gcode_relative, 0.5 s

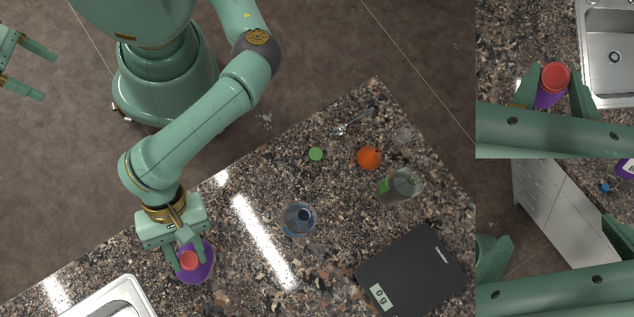R 399 -48 215, 9 79 -60, 88 22 42, 110. L 699 351 301, 56 34 -76, 53 -85 0, 35. Camera 702 436 1125, -23 -5 -97, -22 98 0

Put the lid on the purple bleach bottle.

T2 G91 G1 X22.4 Y14.4 Z-3.5 A0.0 B0.0 C0.0 S0.0
